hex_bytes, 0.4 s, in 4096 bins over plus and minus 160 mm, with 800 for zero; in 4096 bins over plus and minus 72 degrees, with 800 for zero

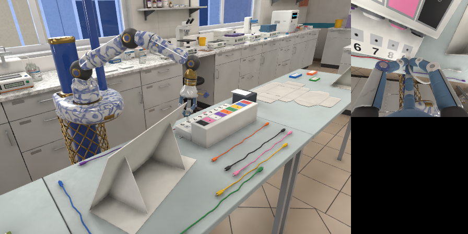R 36 474 1048, -13 99 -8, -84 -15 -53, 3, tips 0 -12 146, 7 4 146, -7 4 147. Base. Camera 593, -2 42 91, 100 4 0

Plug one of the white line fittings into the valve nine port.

72D8BA820800800800FFF8008008008008008008008008009048AE800
